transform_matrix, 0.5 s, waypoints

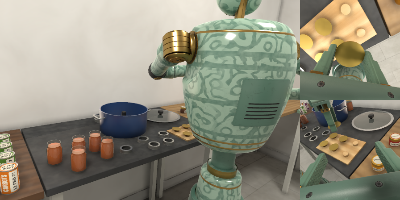R 326 -264 190, 34 89 -29, 93 -36 0, 90. L 347 -54 155, 0 0 -100, -35 -94 0, 50. Base. Camera -748 525 479, 94 -23 -25, -22 -97 6
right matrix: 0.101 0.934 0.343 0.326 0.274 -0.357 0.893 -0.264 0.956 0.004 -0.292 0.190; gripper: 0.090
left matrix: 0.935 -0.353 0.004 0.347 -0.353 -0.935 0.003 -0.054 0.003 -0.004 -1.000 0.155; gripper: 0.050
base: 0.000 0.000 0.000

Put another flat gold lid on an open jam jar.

right matrix: 0.100 0.934 0.343 0.325 0.275 -0.357 0.893 -0.264 0.956 0.005 -0.292 0.190
left matrix: 0.935 -0.353 0.004 0.346 -0.353 -0.935 0.003 -0.054 0.003 -0.004 -1.000 0.155; gripper: 0.040
base: -0.003 -0.025 0.266
